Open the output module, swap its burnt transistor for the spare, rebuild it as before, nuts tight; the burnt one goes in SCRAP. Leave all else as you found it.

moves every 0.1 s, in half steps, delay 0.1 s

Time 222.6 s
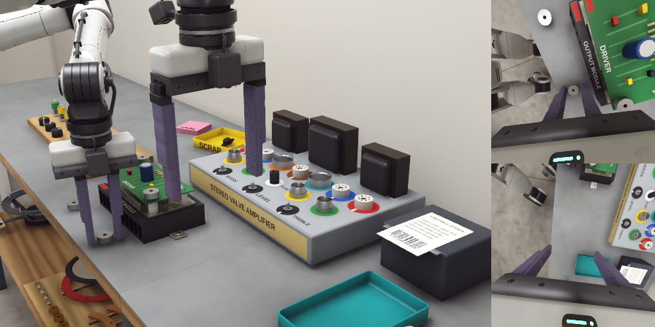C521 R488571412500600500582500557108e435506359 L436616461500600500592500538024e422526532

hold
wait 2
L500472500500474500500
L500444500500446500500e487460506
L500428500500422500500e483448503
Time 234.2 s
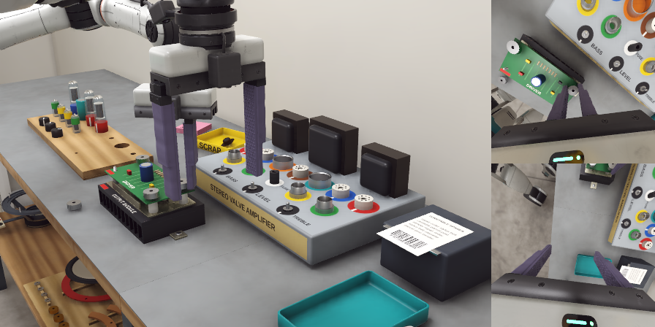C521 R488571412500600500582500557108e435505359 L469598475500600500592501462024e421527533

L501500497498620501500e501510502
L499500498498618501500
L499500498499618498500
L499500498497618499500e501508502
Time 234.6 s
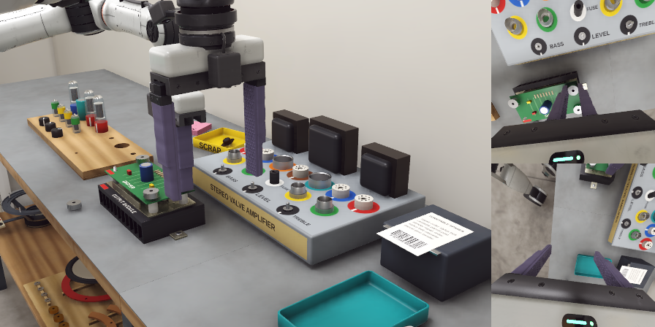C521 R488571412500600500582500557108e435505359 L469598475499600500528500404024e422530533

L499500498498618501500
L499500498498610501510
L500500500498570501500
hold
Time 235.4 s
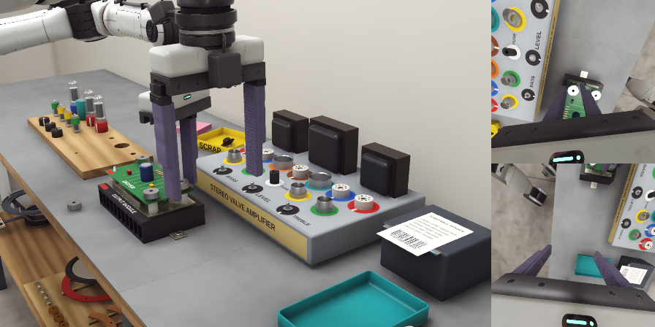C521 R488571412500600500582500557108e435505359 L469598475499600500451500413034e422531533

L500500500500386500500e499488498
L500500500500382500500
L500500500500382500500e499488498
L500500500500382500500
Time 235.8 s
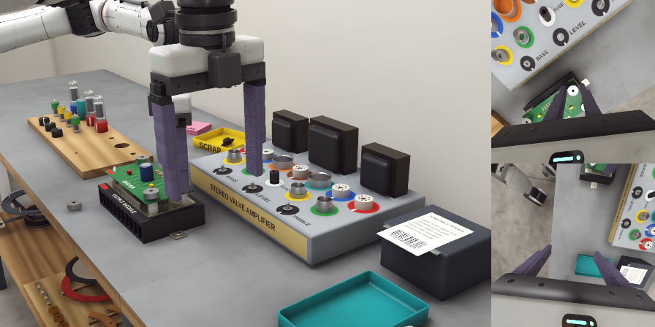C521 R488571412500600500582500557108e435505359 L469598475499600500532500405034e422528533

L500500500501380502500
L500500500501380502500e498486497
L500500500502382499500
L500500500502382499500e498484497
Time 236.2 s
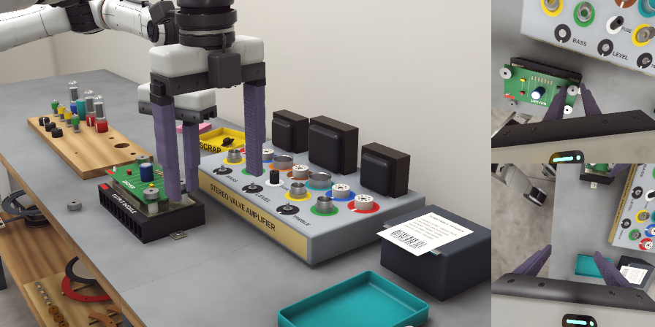C521 R488571412500600500582500557108e435505359 L469598475499600500594500466034e421526533

L498500501501382502500
L500500500500382500500e499484494
L500500500500382500500
L499498498500382500500e497484495
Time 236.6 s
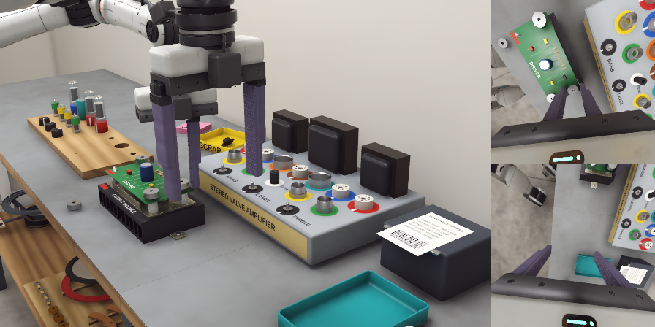C521 R488571412500600500582500557108e435505359 L469598475500600500585500552034e421523532

L500500500500382500500
L500500500500382500500e497482495
L500500500501382502500
L500500500501382502500e496480490
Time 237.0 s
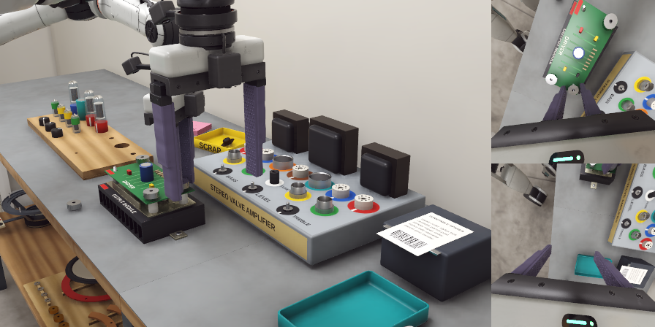C521 R488571412500600500582500557108e435505359 L469598475500600500513500599034e420519531

L500500500500382500500
L500500500500382500500e494480494
L500500500500382500500
L500500500500382500500e494476490
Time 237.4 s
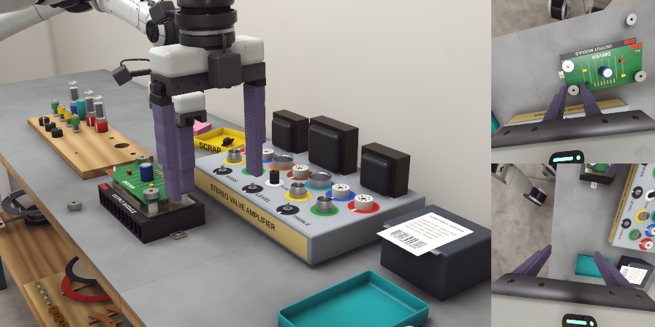C521 R488571412500600500582500557108e435505359 L469598475499600500431500573034e419515529

L500500500500382500500
L500500500500382500500
L500500500500382500500e493476485
L500500500500390500465
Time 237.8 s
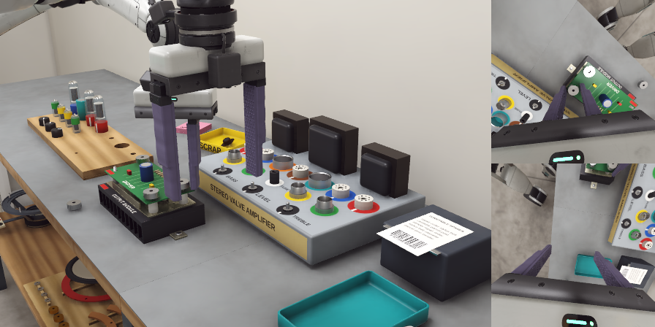C521 R488571412500600500582500557108e435505359 L469598475499600500400499492034e418510526

L500498500500430500500
hold
L500500500
L500500500500500500500
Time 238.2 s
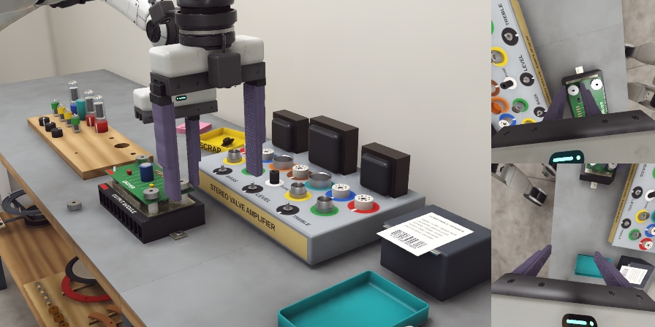C521 R488571412500600500582500557108e435505359 L469598475500600500412499452034e417508525

hold
hold
hold
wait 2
L500500500500550500500
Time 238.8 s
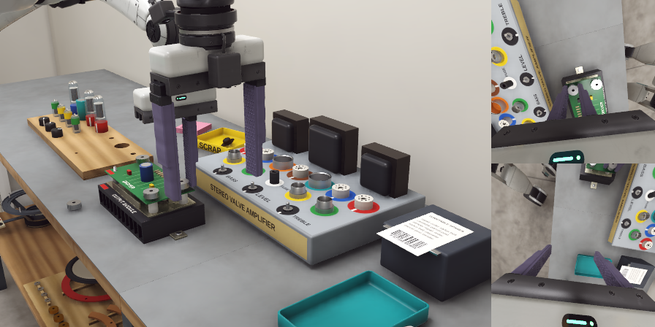C521 R488571412500600500582500557108e435505359 L469598475499600500412499452024e417508525

L500500500500600500500e506518510
L500500500500616500500
L500500500500618500500
L500500500500618500500e504522514
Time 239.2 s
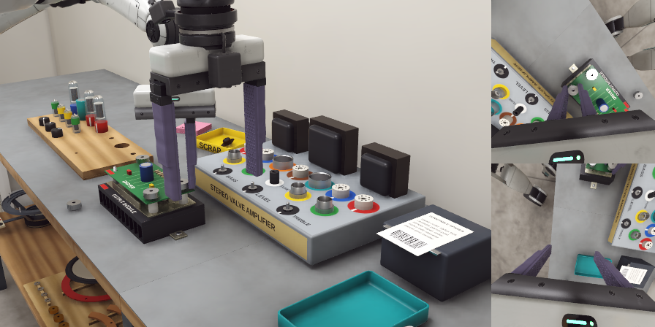C521 R488571412500600500582500557108e435505359 L469598475499600500402499519024e419513528

L502500499498618501500
L502500499498618501500e504518510
L502500499497618499500
L502500499499618498500
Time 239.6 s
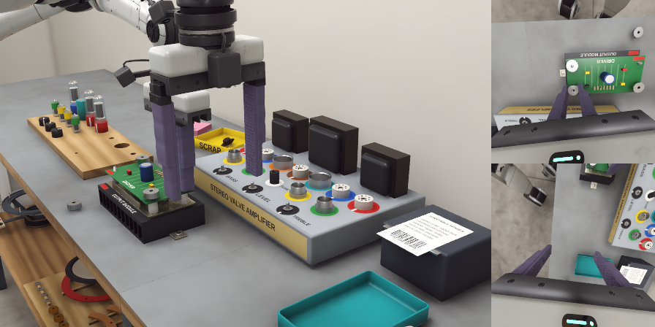C521 R488571412500600500582500557108e435505359 L469598475499600500453499589024e420518530

L502500499497618499500e503516508
L502500499497618499500
L502500499497618499500
L502500499497620499500e501516506
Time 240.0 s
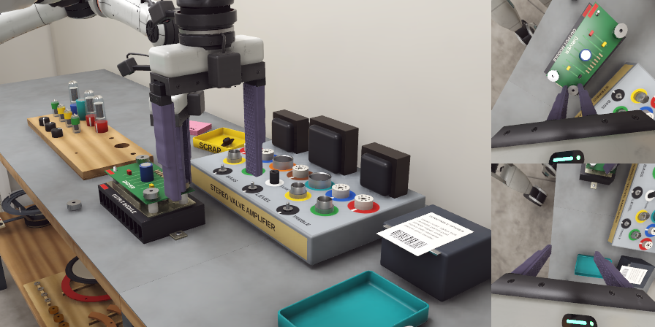C521 R488571412500600500582500557108e435505359 L469598475499600500539500592024e421522532

L502500499497620499500
L502500499497618499500
L502500499498618501500e502512503
L502500499498618501500
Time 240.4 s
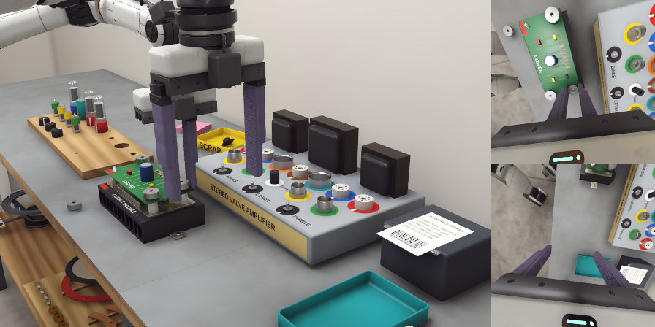C521 R488571412500600500582500557108e435505359 L469598475499600500596500527024e421525533

L502500499500618500500
L502500499498618501500e503512501
L501500497498618501500
L501500497499618498500e501508502
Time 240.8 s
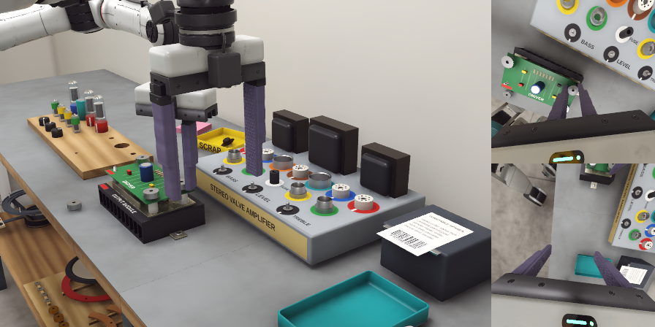C521 R488571412500600500582500557108e435505359 L469598475499600500581501442024e422528533

L502500499499620498500
L502500499497620499500
L500500500497618499500e500510504
L500500500497618499500
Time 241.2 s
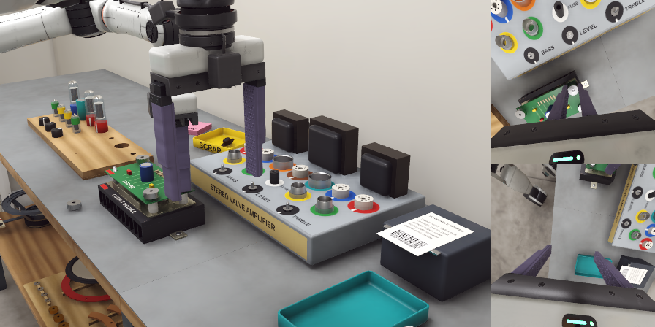C521 R488571412500600500582500557108e435505359 L469598475499600500506500400024e422530533

L500500500497610499510e501506502
L500500500498570501500
hold
hold
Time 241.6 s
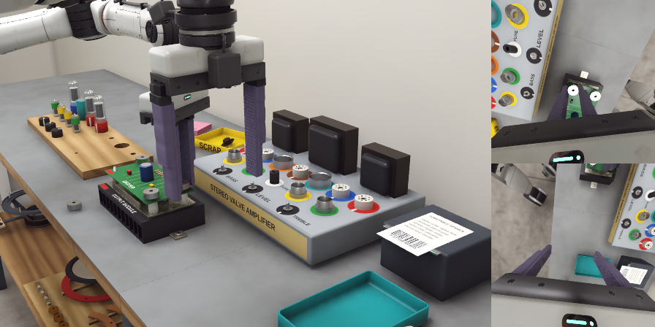C521 R488571412500600500582500557108e435505359 L469598475499600500445500417030e422531533

L499502498500492500500
L499502498500450500500
L500500500500406500500e498492501
L500500500500386500500
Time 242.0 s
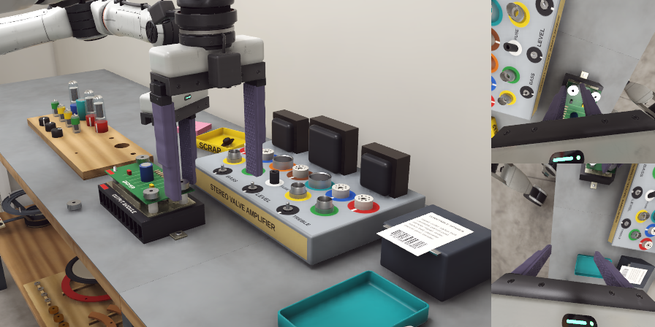C521 R488571412500600500582500557108e435505359 L469599475499600500468500405034e422530534

L500500500500382500500e499488498
L500500500500382500500
L500498500500382500500
L500500500501380502500e498486497
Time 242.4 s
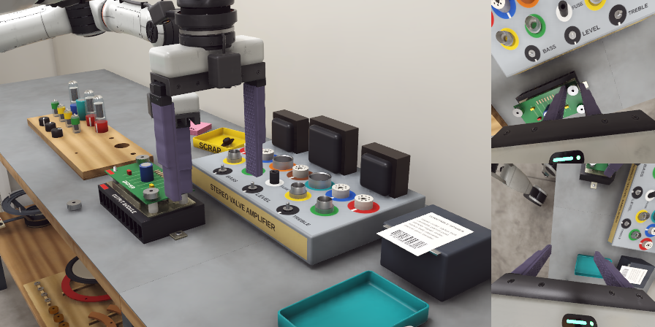C521 R488571412500600500582500557108e435505359 L469598475500600499553500415034e422529534

L500500500501380502500
L500500500500382500500
L500500500500382500500e498486497
L500500500501382502500
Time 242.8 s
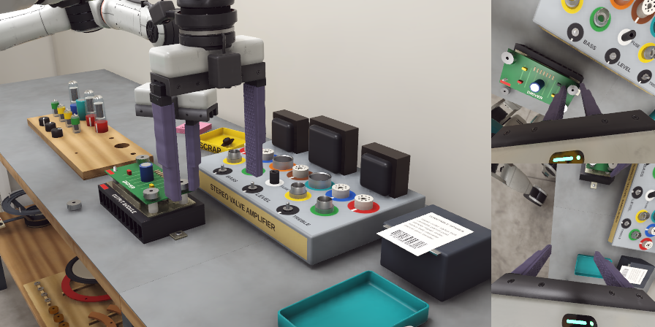C521 R488571412500600500582500557108e435505359 L469599475500600499599500488034e421526533

L499500498501382502500e499482494
L500500500501382502500
L500500500500382500500
L500500500502382499500e497484495
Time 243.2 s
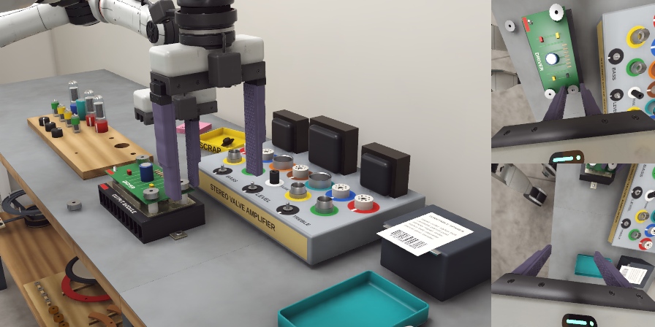C521 R488571412500600500582500557108e435505359 L469598475499600500572501570034e421523532

L500500500501382502500
L500498500500382500500e496480493
L500500500500382500500
L498500501500382500500e497482492
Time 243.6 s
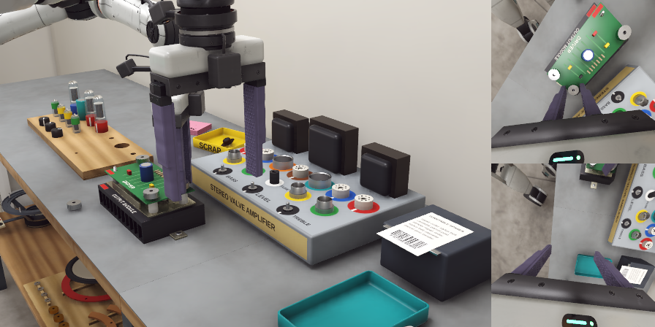C521 R488571412500600500582500557108e435505359 L469598475500600500491500600034e420519531

L500500500500382500500
L500500500500382500500e495476489
L500500500501382502500
L500500500500382500500
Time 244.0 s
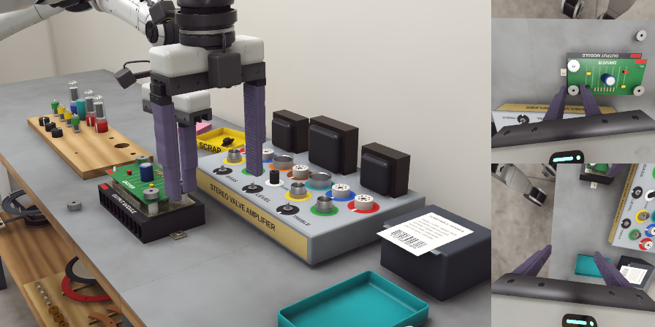C521 R488571412500600500582500557108e435505359 L469599475500600500417500556034e419514528

L500500500500382500500e494476487
L500500500500382500500
L500500500500390500466
L500500500500430500500
